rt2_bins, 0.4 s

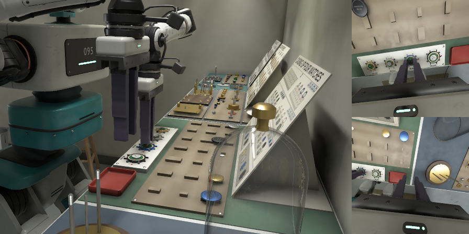R 420 -317 143, 0 0 -100, 8 -100 0, 29. L 352 -50 35, 0 0 -100, 8 -100 0, 18. Base. Camera 675 -837 332, -29 92 -27, 95 31 4

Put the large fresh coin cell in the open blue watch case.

0 128 128 128 128 128 128 197 128 128 121 128 128 128 237 128 128 128
